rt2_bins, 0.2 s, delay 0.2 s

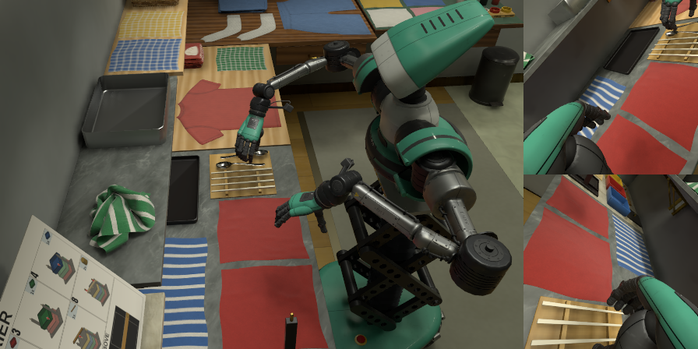R 469 -238 142, 8 -3 -100, 43 90 1, 56, tips 15 11 124, 21 82 125, 4 83 125, -12 83 122, -28 85 109. L 364 211 255, -2 0 -100, -90 45 2, 96, tips 15 12 123, 21 -106 124, 4 -106 125, -13 -107 122, -28 -104 102. Base. Camera 544 1078 1210, -6 -75 -66, -100 8 0

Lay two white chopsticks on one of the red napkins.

0 124 129 128 128 130 132 106 128 128 128 128 128 128 128 128 128 128 128 128 128 128 128 128 128 128 128 128 128 0 128 128 128 128 128 128 128 128 128 128 128 128 128 128 128 128 128 128
